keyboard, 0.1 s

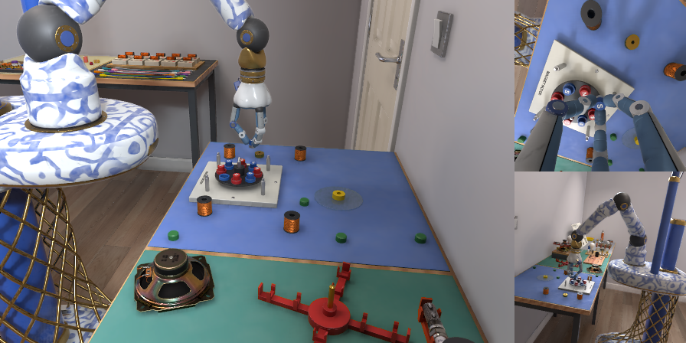R -7 375 960, 0 100 0, 100 0 -9, 12, tips 0 -14 146, 12 7 146, -12 7 146. Base. Camera 471, 1 44 90, 100 -1 0

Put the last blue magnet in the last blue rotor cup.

> a13 r5 s18 x12
